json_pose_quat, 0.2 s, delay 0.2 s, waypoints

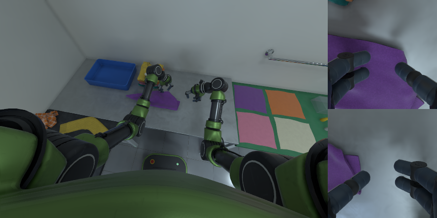R 564 -152 101, 15 16 -98, -18 -97 -18, 30, tips 0 -24 146, 12 23 147, -12 23 147. L 652 42 62, 7 0 -100, 31 -95 3, 30, tips 0 24 145, 12 -23 146, -12 -23 147. Base. Head 5 62. Camera 98 5 784, 46 4 -88, 9 -100 0
{"right": {"position": [0.564, -0.152, 0.101], "rotation": [0.086, -0.989, 0.098, -0.070], "gripper": 0.030, "thumb": [0.000, -0.024, 0.146], "index": [0.012, 0.023, 0.147], "middle": [-0.012, 0.023, 0.147]}, "left": {"position": [0.652, 0.042, 0.062], "rotation": [0.007, 0.987, 0.157, 0.033], "gripper": 0.030, "thumb": [0.000, 0.024, 0.145], "index": [0.012, -0.023, 0.146], "middle": [-0.012, -0.023, 0.147]}, "base": [0.000, 0.000, 0.000], "head": [0.089, 1.083]}

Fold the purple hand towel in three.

{"right": {"position": [0.564, -0.153, 0.102], "rotation": [0.086, -0.988, 0.101, -0.072], "index": [0.012, 0.023, 0.146]}, "left": {"position": [0.656, 0.056, 0.035], "rotation": [0.016, 0.986, 0.157, 0.057], "thumb": [0.000, 0.025, 0.145], "middle": [-0.012, -0.023, 0.146]}, "head": [0.098, 1.084]}
